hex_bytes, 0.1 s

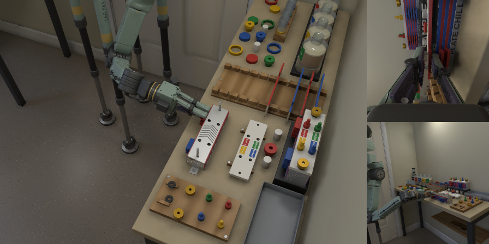R 52 836 697, 91 17 -39, -16 98 6, 13. Base. Camera 889, -1 78 62, 100 1 0

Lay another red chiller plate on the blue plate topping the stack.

8037F97D6800800800D70800800800
